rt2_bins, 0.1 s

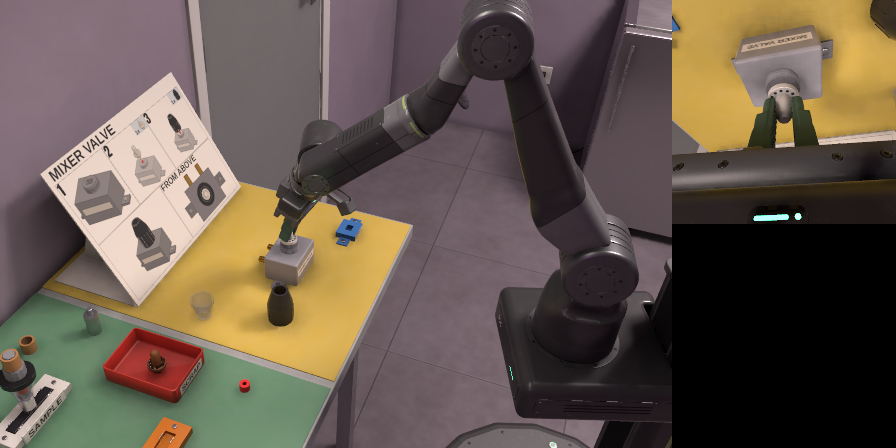R 586 -173 98, 28 -14 -95, 43 90 0, 15. Camera 495 893 965, 0 -78 -62, -100 -2 2

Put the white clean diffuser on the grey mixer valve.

0 128 128 126 128 128 128 255
